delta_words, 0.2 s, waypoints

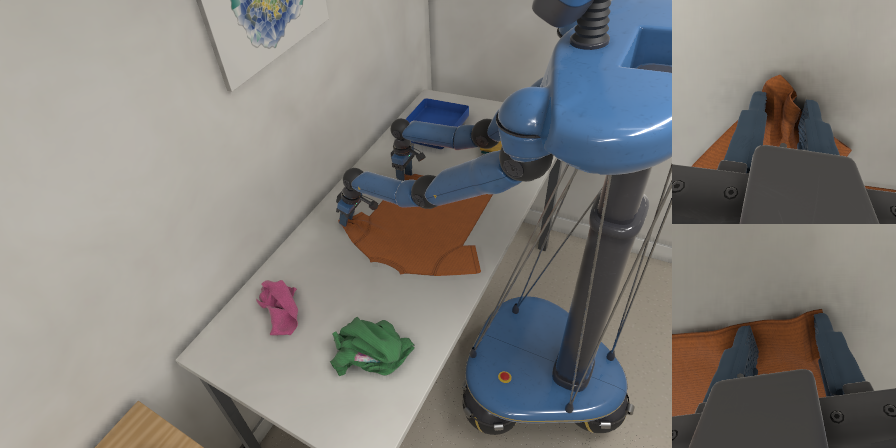R 67 1272 1592, 0 100 1, 56 0 83, 50. L -169 1269 1383, -26 95 17, 55 0 83, 30. Base. Camera 2086, -11 68 73, 99 16 0

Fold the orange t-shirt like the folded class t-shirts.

R left 2 down 3 near 4 tipaway 0 close 10 L down 3 tipaway 0 close 10 B500500500
